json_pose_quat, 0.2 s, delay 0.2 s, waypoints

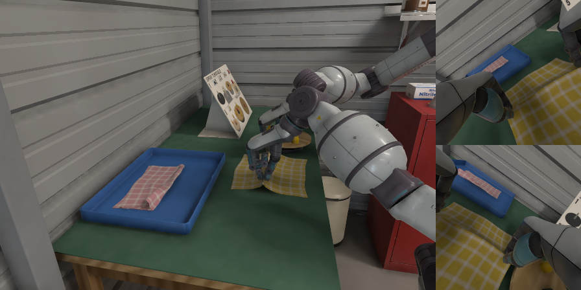R 653 -152 869, -1 0 -100, 100 -4 -1, 0, tips 21 50 154, 25 68 156, 9 56 79. L 658 69 870, -2 0 -100, -100 3 2, 0, tips 21 -49 154, 24 -68 156, 9 -56 79. Base. Camera 594 848 1290, 23 -89 -38, -97 -24 -3
{"right": {"position": [0.653, -0.152, 0.869], "rotation": [0.003, -0.721, -0.693, 0.004], "gripper": 0.000, "thumb": [0.021, 0.050, 0.154], "index": [0.025, 0.068, 0.156], "middle": [0.009, 0.056, 0.079]}, "left": {"position": [0.658, 0.069, 0.870], "rotation": [0.005, 0.696, -0.718, -0.006], "gripper": 0.000, "thumb": [0.021, -0.049, 0.154], "index": [0.024, -0.068, 0.156], "middle": [0.009, -0.056, 0.079]}, "base": [0.000, 0.000, 0.000]}

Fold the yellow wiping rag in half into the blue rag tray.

{"right": {"position": [0.653, -0.153, 0.869], "gripper": 0.033, "thumb": [0.022, 0.021, 0.154], "index": [0.022, 0.096, 0.155], "middle": [0.009, 0.054, 0.093]}, "left": {"gripper": 0.035, "thumb": [0.021, -0.019, 0.153], "index": [0.021, -0.096, 0.155], "middle": [0.009, -0.054, 0.093]}, "base": [0.001, 0.000, -0.001]}
